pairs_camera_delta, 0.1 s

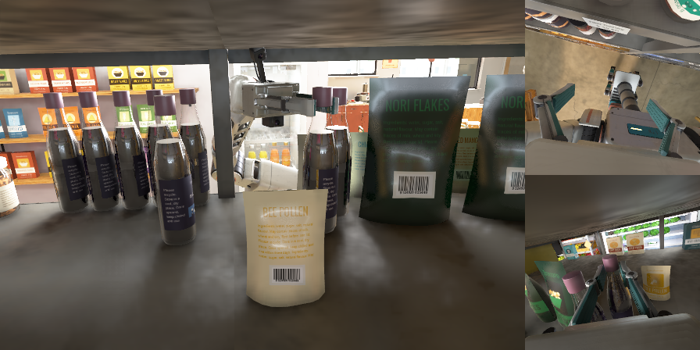R 85 -106 515, 46 26 -85, -89 16 -43, 31. L 723 -12 922, 2 95 31, -100 5 -7, 144. Camera 1725, -2 -95 -31

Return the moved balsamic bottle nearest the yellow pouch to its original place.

R: position x=+6 y=+0 z=+7 rotation rx=-0.5 ry=-2.8 rz=-0.6 grip=-4 | L: position x=+0 y=+0 z=+0
